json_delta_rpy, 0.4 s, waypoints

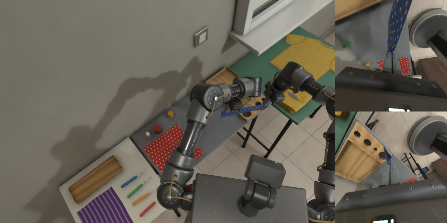R 621 -120 974, -8 24 -97, -95 -32 0, 2. L 559 71 973, -8 24 -97, -95 -32 0, 2. Base. Camera -96 131 2083, 47 19 -86, 18 -98 -12

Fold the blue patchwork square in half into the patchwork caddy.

{"right": {"position": {"x": -0.6, "y": 1.0, "z": 0.2}, "rotation": {"roll": -0.1, "pitch": 0.0, "yaw": 0.0}, "grip": 0.03}, "left": {"position": {"x": -0.4, "y": 1.0, "z": 0.2}, "rotation": {"roll": 0.0, "pitch": -0.1, "yaw": 0.0}, "grip": 0.03}, "base": {"forward": 0.1, "left": 0.0, "turn_left": -10.5}}
